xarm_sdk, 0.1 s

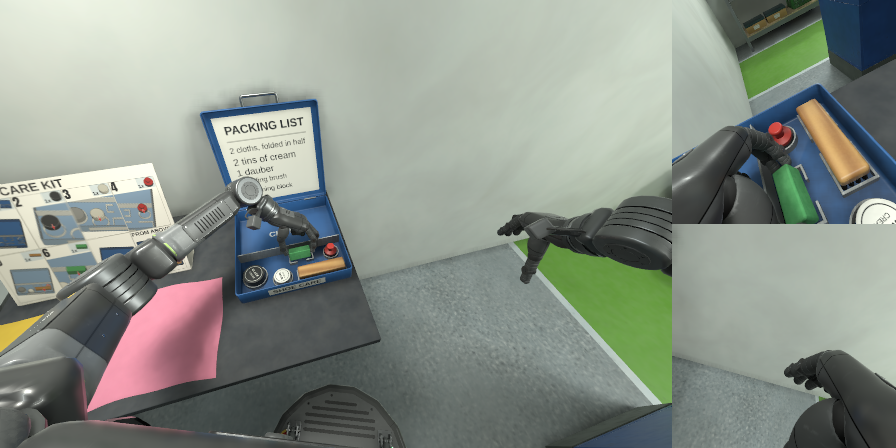R 411 -341 194, 0 0 -100, 100 0 0, 96, tips 15 -12 123, 21 106 124, 4 106 125, -13 107 122, -28 104 102. L 488 149 42, -23 -7 -97, -34 94 1, 57, tips 15 -11 124, 24 -83 126, 7 -83 125, -10 -43 57, -22 -42 51. Base. Head 5 48. Camera 76 6 631, 66 6 -75, 9 -100 0
right.set_servo_cartesian([410.5, -341.4, 193.7, -179.9, -0.1, 90.0])
right.set_gripper_position(850)
right.move_thumb(15.0, -12.0, 123.1)
right.move_index(21.1, 105.6, 124.2)
right.move_middle(3.9, 106.3, 125.3)
right.move_ring(-12.5, 106.7, 121.6)
right.move_little(-28.1, 104.4, 102.2)
left.set_servo_cartesian([487.6, 149.0, 41.6, 179.6, -13.7, -160.0])
left.set_gripper_position(508)
left.move_thumb(14.7, -10.8, 124.4)
left.move_index(23.9, -83.4, 125.5)
left.move_middle(6.8, -83.0, 125.4)
left.move_ring(-9.7, -42.8, 56.5)
left.move_little(-21.9, -41.7, 51.1)
base.move(0.0, 0.0, 0.0)
head.move(4.9, 48.0)

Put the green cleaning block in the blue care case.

right.set_servo_cartesian([410.6, -341.7, 193.6, -180.0, -0.1, 90.0])
left.set_servo_cartesian([482.8, 147.4, 39.3, 179.5, -4.4, -159.9])
left.set_gripper_position(372)
left.move_thumb(14.9, -19.4, 124.1)
left.move_index(23.2, -80.2, 125.6)
left.move_middle(5.7, -78.1, 125.4)
left.move_ring(-9.8, -42.8, 56.7)
left.move_little(-21.1, -41.7, 51.9)
base.move(-0.1, -0.2, 0.0)
